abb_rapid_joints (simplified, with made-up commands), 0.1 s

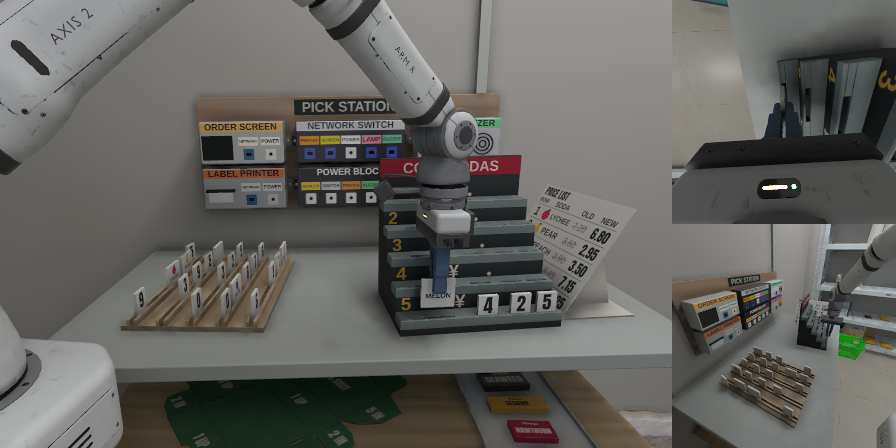R joints 51 43 91 0 47 -154, 430 -461 81, -1 1 -100, 97 23 -1, 4. Torso joints 494. Camera -226 -404 337, 96 15 -24, 15 -99 -1
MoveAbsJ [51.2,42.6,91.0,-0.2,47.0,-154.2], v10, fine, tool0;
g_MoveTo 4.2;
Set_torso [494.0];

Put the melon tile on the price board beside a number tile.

MoveAbsJ [51.1,42.9,90.7,-0.4,46.8,-155.1], v40, fine, tool0;
g_MoveTo 0.2;
